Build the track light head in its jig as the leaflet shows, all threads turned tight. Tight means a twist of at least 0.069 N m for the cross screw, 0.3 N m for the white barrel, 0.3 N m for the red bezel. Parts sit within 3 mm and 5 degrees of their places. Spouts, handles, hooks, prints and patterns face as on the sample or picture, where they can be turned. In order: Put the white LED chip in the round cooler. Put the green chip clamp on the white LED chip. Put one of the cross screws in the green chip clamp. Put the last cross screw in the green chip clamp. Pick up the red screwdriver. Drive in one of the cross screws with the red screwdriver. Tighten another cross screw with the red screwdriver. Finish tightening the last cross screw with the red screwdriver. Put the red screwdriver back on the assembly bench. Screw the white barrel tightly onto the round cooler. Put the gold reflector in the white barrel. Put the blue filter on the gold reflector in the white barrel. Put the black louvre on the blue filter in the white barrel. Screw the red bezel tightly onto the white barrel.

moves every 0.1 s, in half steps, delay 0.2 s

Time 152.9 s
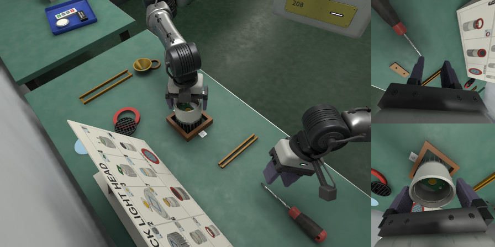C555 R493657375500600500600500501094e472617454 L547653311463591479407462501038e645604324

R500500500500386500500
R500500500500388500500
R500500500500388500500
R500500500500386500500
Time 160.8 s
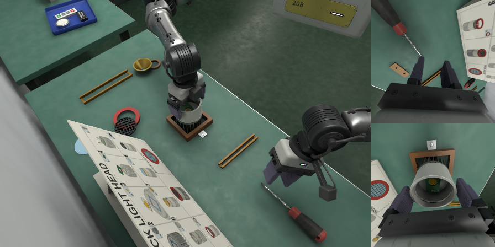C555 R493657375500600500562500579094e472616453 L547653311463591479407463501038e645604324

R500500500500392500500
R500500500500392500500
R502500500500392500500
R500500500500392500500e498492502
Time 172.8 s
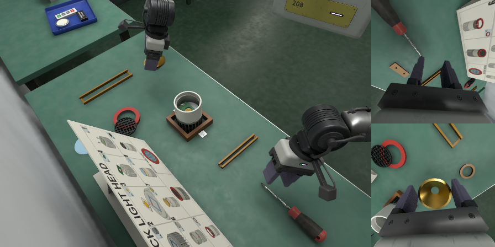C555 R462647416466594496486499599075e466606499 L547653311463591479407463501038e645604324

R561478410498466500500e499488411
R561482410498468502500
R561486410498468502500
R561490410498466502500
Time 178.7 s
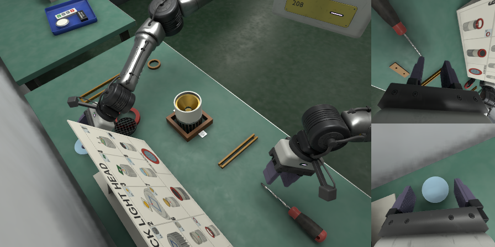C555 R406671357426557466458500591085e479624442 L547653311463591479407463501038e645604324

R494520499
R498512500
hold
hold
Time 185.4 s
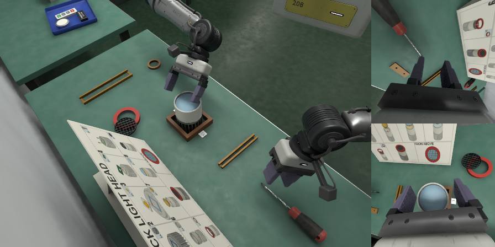C555 R486643373456563437419503559084e466611473 L547653310463591479407463501038e645604324

R399526498514526484500
R403538498512526486500
R407548499513526488500
R417554500513526488500
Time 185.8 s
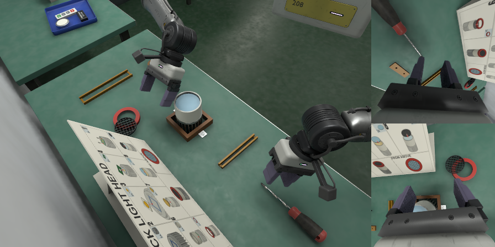C555 R466644372454574451432506573084e466609474 L547653311463591479407462501038e645604324

R428560501513528488500
R444558503513528490500
R464548502513528492500e508506465
R482532502509522493500e506502469
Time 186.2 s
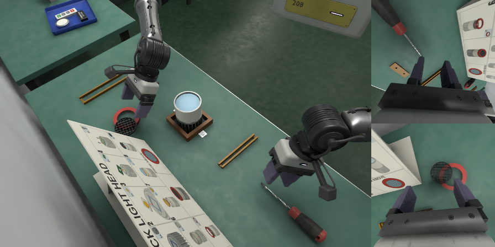C555 R449655372453582467447504585084e467612469 L547653311463591479407462501038e645604324

R492514501506512497500
hold
hold
hold
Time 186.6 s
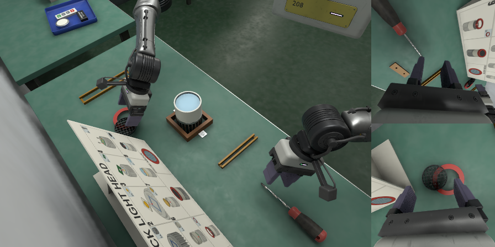C555 R443662373454586480461500592084e468613463 L547653310463591479407462501038e645604324

R490512497500508500500
R477524493502520500500
R469536490504530500500
R464540488504532500500
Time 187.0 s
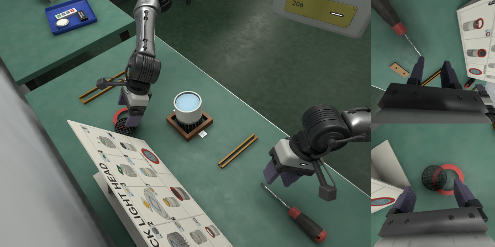C555 R443662373453586481461500592084e469613462 L547653311463591479407462501038e645604324

R469538492504528500500
R477530495502520500500
R490524499502510500500
R496520500
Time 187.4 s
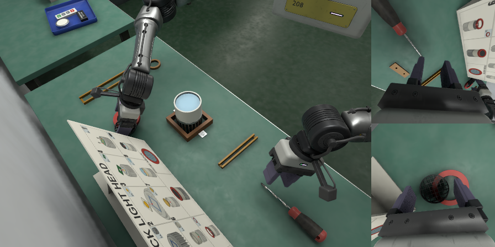C555 R436671370451587494483497598084e472617453 L547653310463591479407463501038e645604324

R500512500
hold
hold
hold
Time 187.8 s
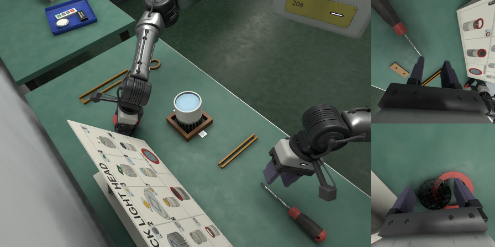C555 R434675370451587497487496599084e474619450 L547653311463591479407463501038e645604324

R498500500500500500497
hold
R500500500
hold
R500500500500500500497
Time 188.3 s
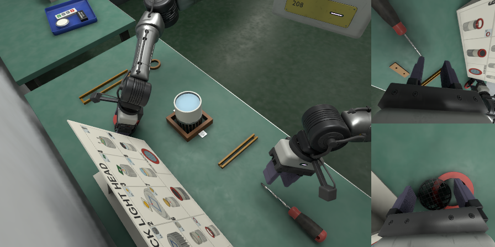C555 R434675370451587497487496599084e474619450 L547653311463591479407462501038e645604324

hold
R500500500500500500497
hold
R500500500500500500497
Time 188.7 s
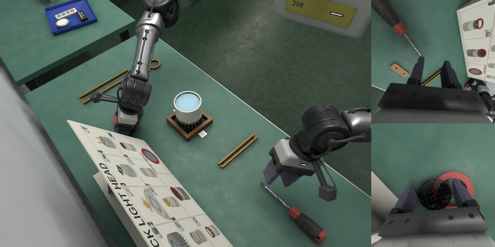C555 R434675370451587497487496599078e474619450 L547653311463591479407462501038e645604324

hold
R500496500
R502484500500498500500
R506466501498496500500
R520448502498492500500
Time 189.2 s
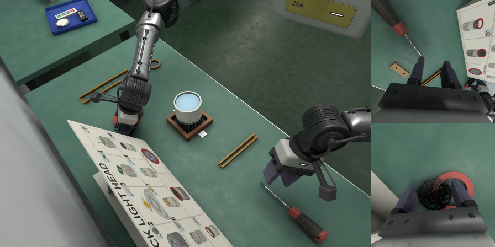C555 R434674370451587497487496599075e474619450 L547653311463591479407462501038e645604324

R536436502500488498500
R557428503500486498500
R573428505500486498500
R585436506498486500500
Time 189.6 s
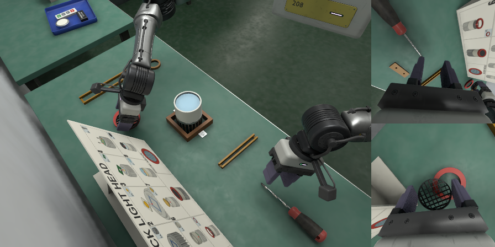C555 R440663371452587493481497598075e471615454 L547653311463591479407462501038e645604324

R594446507498486500500e492470517
R598454508500486500500e495472509
R602460508500486498500e498484502
R604468507500486498500e501492494
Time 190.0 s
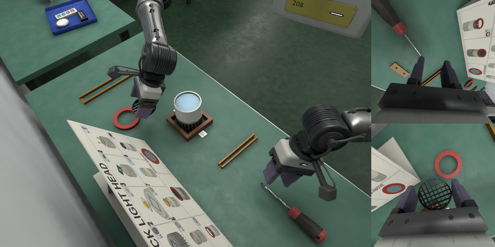C555 R458650372452587487471499596075e469609459 L547653311463591479407462501038e645604324

R606474507500486500500e502490488
R601482506500486500500
R596490506498486500500
R577498505498486500500
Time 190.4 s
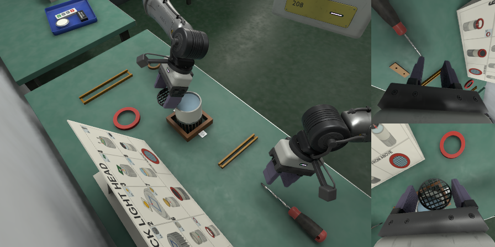C555 R479644374454587482461499592075e469606459 L547654311463591479407463501038e645604324

R555504503500486500500
R528504501
hold
hold
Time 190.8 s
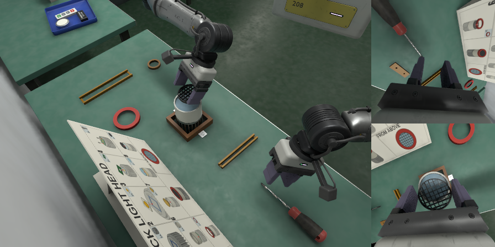C555 R493643375455586477452499588075e470606455 L547653311463591479407463501038e645605324

hold
R491510495500498498500
R483520492500498496500
R481524492501498496500
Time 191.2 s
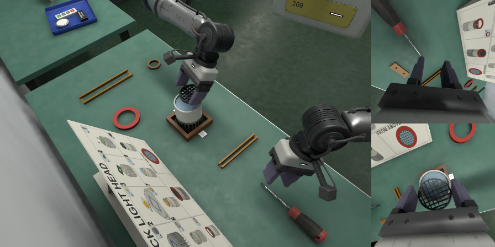C555 R493643375456587477452499588075e470606455 L547653311463591479407462501038e645605324

R485522494
R491518495
R498514498
R500508500
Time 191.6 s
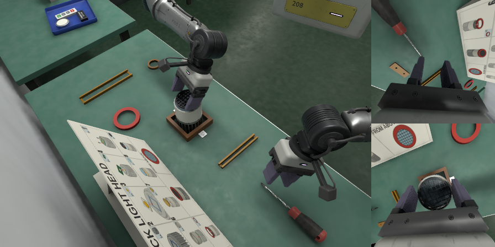C555 R490648373458588477451500587075e470608456 L547653311463591479407462501038e645605324

hold
hold
hold
R500500500500500500510
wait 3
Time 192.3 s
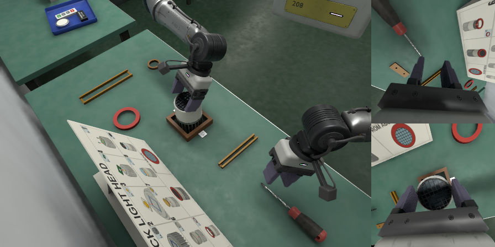C555 R490650373458588477451500587075e470609456 L547653311463591479407462501038e645605324

hold
hold
R496494500502498498500
R488482501503498494500
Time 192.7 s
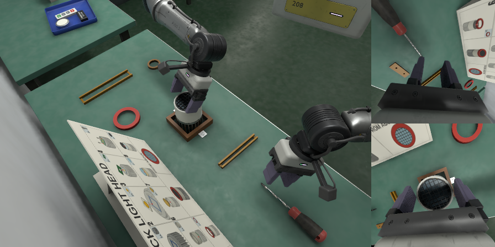C555 R490650373458588477451500587085e470609456 L547653311463591479407462501038e645605324

R466478504507496489460
R439488510510494487460
R415504515512494484460
R405518516514492482500
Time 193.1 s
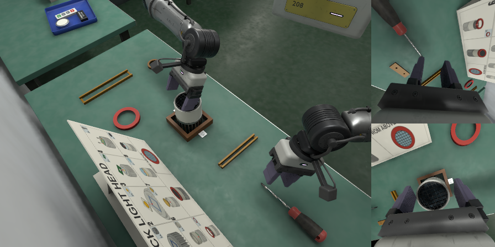C555 R485647374463591479449499586085e469608457 L547653310463591479407462501038e645605324

R401528516514492482500
R401534514512492482460
R403538514510494485460
R405542516510492483468
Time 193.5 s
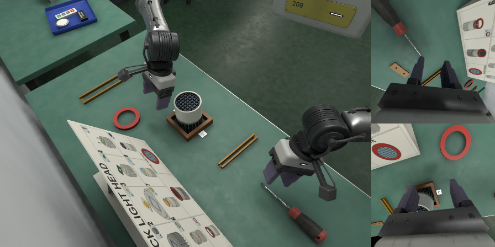C555 R466651377476596487444497583065e468608464 L547653311463591479407462501038e645605324

R411544515512492482500
R417546512512492482500e509508473
R433542510510492483500
R451536508510492483500
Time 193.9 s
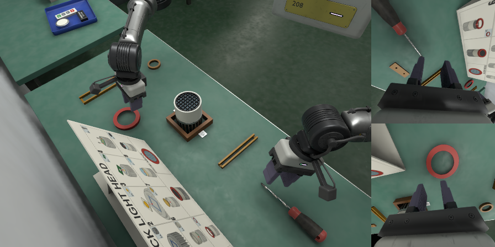C555 R446659380489599494440498580029e468611463 L547653311463591479407462501038e645605324

R472526505508494487500
hold
hold
hold
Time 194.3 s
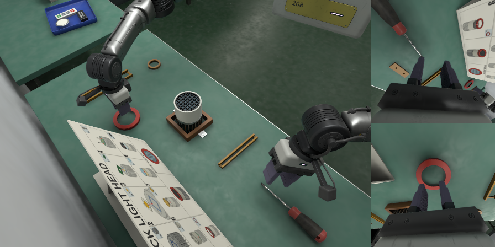C555 R437666381500600500436500577028e471613456 L547653311463591479407463501038e645604324

hold
R500512500
R500526500
R500542502
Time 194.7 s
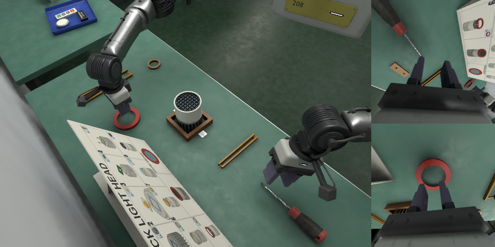C555 R437666381500600500436500577028e471613455 L547653311463591479407462501038e645604324

R500546502
R500538502
R500528500
R500520500
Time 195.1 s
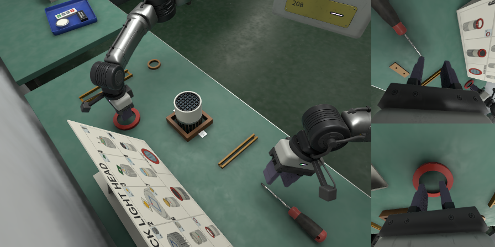C555 R437674381500600500436500577028e471617455 L547653311463591479407463501038e645604324

R500516500
R500510500
hold
hold
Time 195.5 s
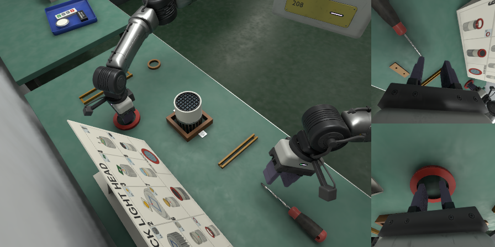C555 R437678381500600500436500577028e472619454 L547653311463591479407462501038e645604324

hold
R500500500500500500511
hold
hold
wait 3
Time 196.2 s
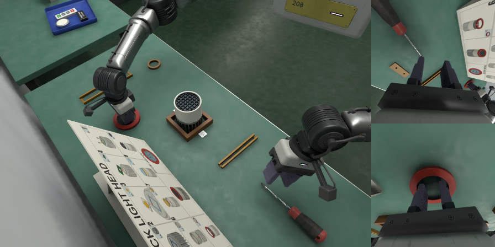C555 R437678381500600500436500577033e472619454 L547653311463591479407462501038e645604324

R502490500500498500500
R502476500500496500500
R508454499500490500500
R520434498500484500500
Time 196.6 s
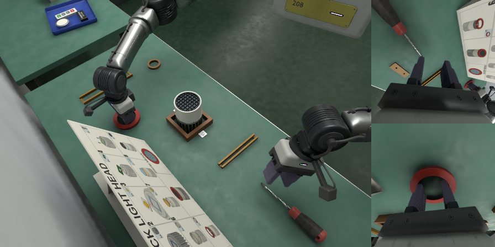C555 R438677381500600500435500576037e472619454 L547653311463591479407463501038e645604324

R538420495500478500500e489462522
R554416495500478500500e486456520
R568420494500478500500
R582426494502478498500
